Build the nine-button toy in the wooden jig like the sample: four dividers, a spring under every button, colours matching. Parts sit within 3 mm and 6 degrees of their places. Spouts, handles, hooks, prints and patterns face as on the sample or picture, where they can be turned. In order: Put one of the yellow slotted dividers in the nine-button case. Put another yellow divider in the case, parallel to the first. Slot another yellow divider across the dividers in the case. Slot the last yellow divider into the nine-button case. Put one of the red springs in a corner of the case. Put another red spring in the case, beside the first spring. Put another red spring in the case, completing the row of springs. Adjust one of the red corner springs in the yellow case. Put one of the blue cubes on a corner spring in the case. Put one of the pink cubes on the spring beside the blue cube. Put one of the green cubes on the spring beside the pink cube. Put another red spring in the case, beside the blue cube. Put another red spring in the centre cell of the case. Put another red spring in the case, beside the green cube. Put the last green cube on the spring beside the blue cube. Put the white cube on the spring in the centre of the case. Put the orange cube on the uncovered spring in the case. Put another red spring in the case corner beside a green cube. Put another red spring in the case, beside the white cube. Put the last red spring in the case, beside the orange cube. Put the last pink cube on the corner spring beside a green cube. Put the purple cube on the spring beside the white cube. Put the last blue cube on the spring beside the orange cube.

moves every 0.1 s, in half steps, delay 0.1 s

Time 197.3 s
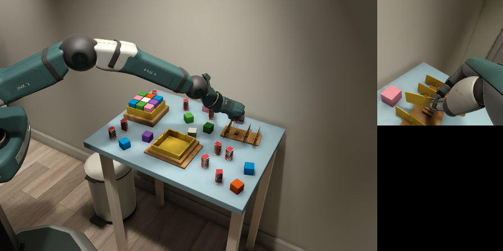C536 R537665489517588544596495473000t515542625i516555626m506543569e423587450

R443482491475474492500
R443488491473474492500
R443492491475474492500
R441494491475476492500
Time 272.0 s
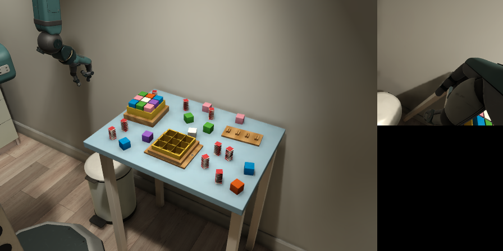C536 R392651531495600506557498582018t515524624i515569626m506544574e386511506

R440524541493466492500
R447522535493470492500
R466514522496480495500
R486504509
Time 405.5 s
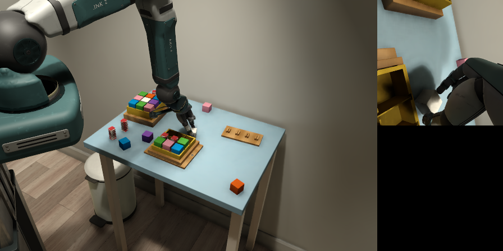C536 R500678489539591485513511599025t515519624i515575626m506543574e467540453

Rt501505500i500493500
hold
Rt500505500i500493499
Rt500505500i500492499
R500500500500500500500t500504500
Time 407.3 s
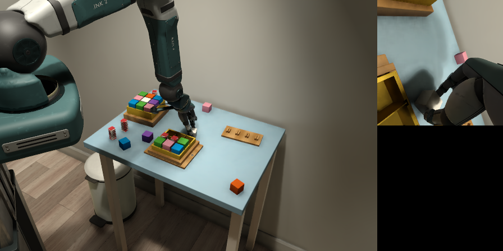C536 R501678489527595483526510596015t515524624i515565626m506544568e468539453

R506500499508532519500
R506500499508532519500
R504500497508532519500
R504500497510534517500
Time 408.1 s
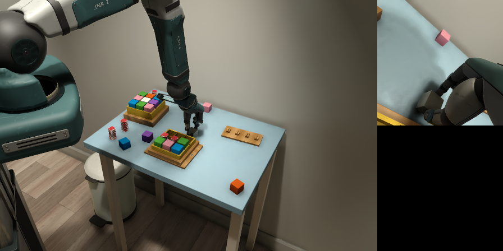C536 R501678489495599491566510575015t515524624i515565626m506544568e471539450

R503502494512532514500
R503502494515534512500
R503502494517534512500
R501502496513528510500
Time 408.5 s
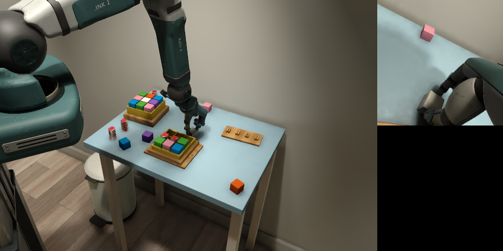C536 R501678488485599504581510558015t515524624i516565626m506544568e472539449

R502500498509516505500
R500488498504506501500
R499468496500500498500
R493454493497490496500
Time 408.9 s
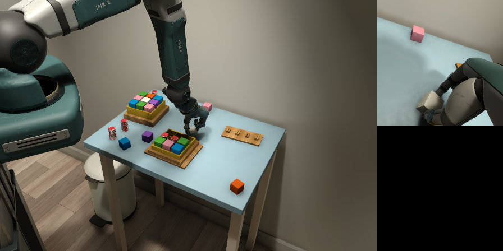C536 R501677488482598511586510550015t515524624i516565626m506544568e472539449

R484450484491478489500
R475454476490470487500t502505499i500495499
R468462469488470484500
R464470465488468484500
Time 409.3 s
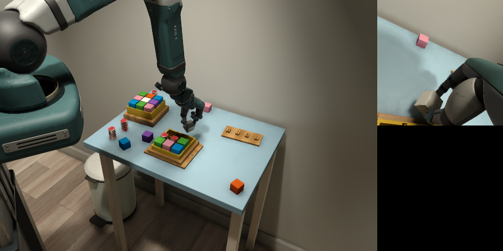C536 R498667484489599503578507562015t515524624i515566626m506544568e470529447

R463476463488468484500
R461480462488468484500
R459484460488470484500
R463492463490472485500
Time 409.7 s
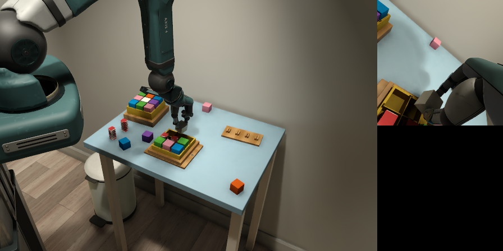C536 R490662475502600493562504578015t516524624i515566626m506544568e467521446

R468504467490474487500
R477508479491480491500
R489506490t499505499
hold
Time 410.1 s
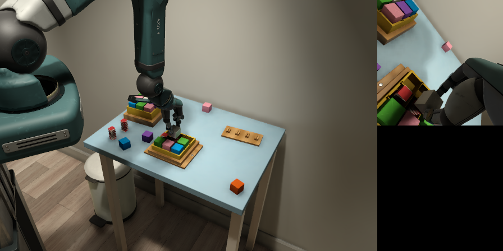C536 R485662469512599488549505587015t516524624i515566626m506544568e466520446

R500500500500500500500
R500500500
hold
R500504500498498500500
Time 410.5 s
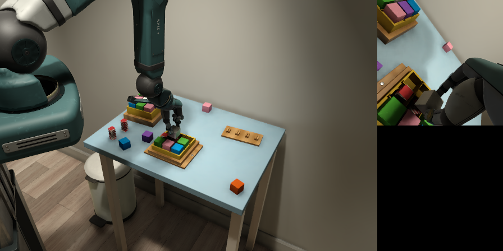C536 R485662469512599488548505587015t515525624i515566626m506544568e466520446

R502510500492494503500t500504500
R502518498490492503500i500496499m500500501
R500524498t500504500
R498524498i501496499
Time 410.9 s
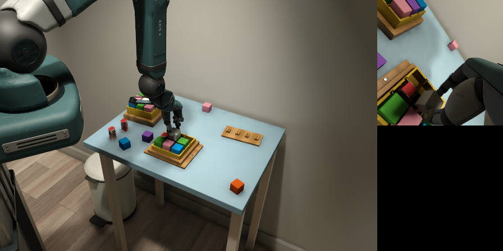C536 R485665469512598483545510589016t515524625i515566626m507544569e466522447

R500520498m500500501
R498516498
R498514500t500504499m500500501
R498512500i500496499m500500501
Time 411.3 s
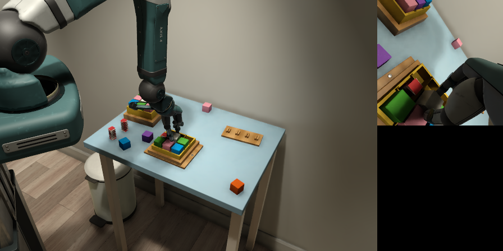C536 R485669468512598483545510589016t515524625i515566626m507543570e467526448

R498506498
R501500496
hold
R500500500
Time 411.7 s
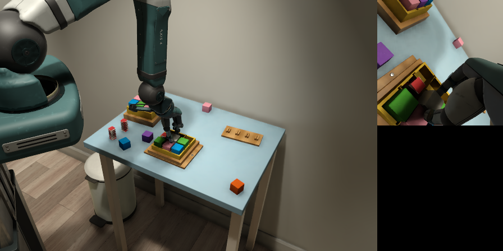C536 R485670468512598483545510589016t515524625i515566626m507543570e468527448

R499500504
hold
R502500502
hold
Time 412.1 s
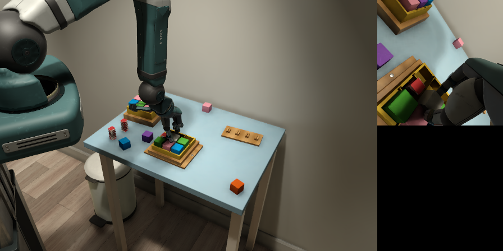C536 R485670468512598484545510589016t515524625i515566626m507543570e468527448

R500500500
hold
hold
hold
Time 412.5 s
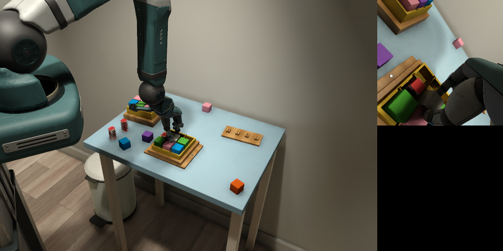C536 R485670469512598484545510589016t515524625i515566626m507543570e468527448

hold
Rt500503499i500497499
Rt500501500i500499500
R500500502t500499500i500501500
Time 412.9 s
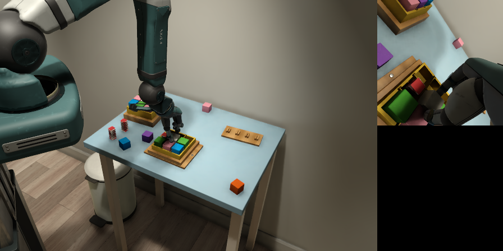C536 R485670469512598484545510589016t515524625i515567626m507543570e468527448

Rt500497500i500503500
Rt500497500i500503500
hold
hold
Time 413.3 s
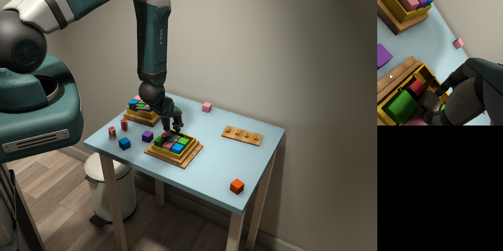C536 R485670469512598484545510589020t515521625i515569626m507543570e468527449

hold
hold
R502500500
hold
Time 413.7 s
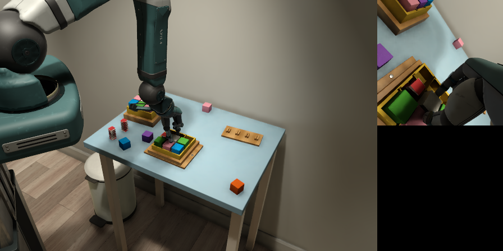C536 R485670469512598484545510589021t515520625i515570626m507543570e468527449

R500500500
hold
hold
hold
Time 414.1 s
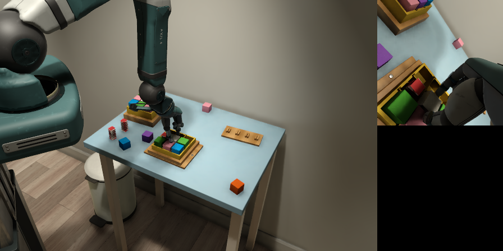C536 R485671469512598484545510589021t515520625i515570626m507543570e468527449

hold
hold
R500476500
R504454497t500496500i500506500
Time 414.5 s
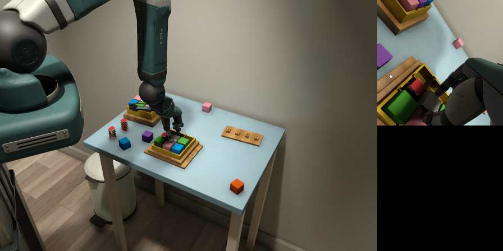C536 R485670469512598484545510589021t515520625i515570626m507543570e468527449

R523456477500506498500t500497500i500505500m500500502
R547474454499512496500t500499500
R567492438499516492500m500500503
R574504427499516490500
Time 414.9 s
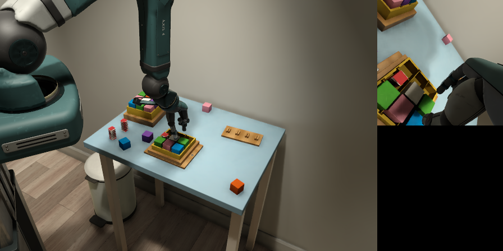C536 R491662463513598483550509586026t514518625i515575626m507543572e469520443

R577510423499516490500
R577512423497518490500
R579512424497516490500
R579512424498516488500
